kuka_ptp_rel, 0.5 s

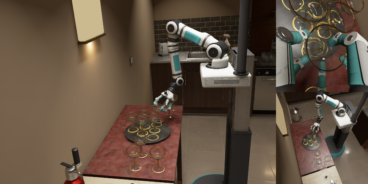R joints 29 59 129 -58 -48 98, 470 -46 151, 56 41 -72, 38 -90 -21, 76, tips 0 -52 147, 32 -11 143, 29 43 147, -20 27 144, -32 -10 143. Torso joints 981. Camera 247 1717 954, 20 -92 -35, -98 -18 -8

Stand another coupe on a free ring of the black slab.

PTP_REL {A1 -1.55, A2 1.71, A3 -1.58, A4 1.52, A5 -0.23, A6 0.02}
GRIP(67.6)
SET_thumb({thumb_x 0.0, thumb_y -10.7, thumb_z 2.5})
SET_index({index_x 14.7, index_y -4.3, index_z 3.7})
SET_middle({middle_x 9.1, middle_y 12.2, middle_z 4.3})
SET_ring({ring_x -8.8, ring_y 11.8, ring_z 3.9})
SET_little({little_x -13.0, little_y -4.2, little_z 3.7})
